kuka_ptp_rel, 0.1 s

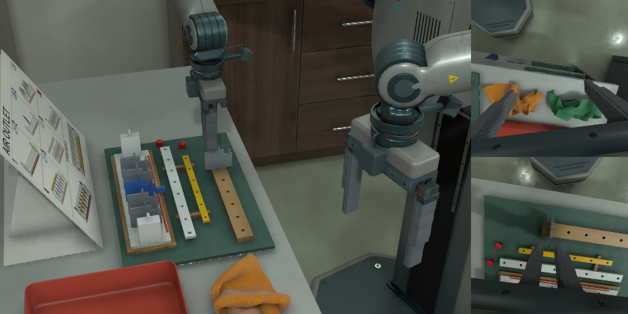R joints 108 40 -121 124 -89 67 -83, 495 -196 106, 0 0 -100, 29 96 0, 20. L joints -34 129 33 113 117 -72 41, 521 373 278, 0 0 -100, 0 100 0, 128. Torso joints 712. Base. Camera 1111 943 958, -42 -71 -57, -86 52 0

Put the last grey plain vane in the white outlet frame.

R: PTP_REL {A1 -1.05, A2 -0.22, A3 -0.37, A4 -0.19, A5 -1.22, A6 -0.55, A7 0.43}
